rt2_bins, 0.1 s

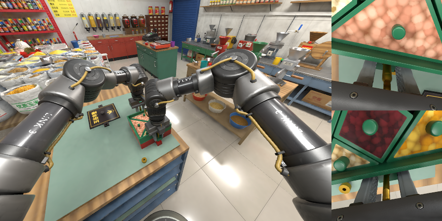R 484 41 77, 0 0 -100, 54 -84 0, 30. L 674 163 78, 0 0 -100, -54 84 0, 30. Base. Camera 135 1 572, 75 0 -66, 0 -100 0

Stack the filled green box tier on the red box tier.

0 128 128 128 128 128 128 149 128 128 128 128 128 128 154 128 128 128
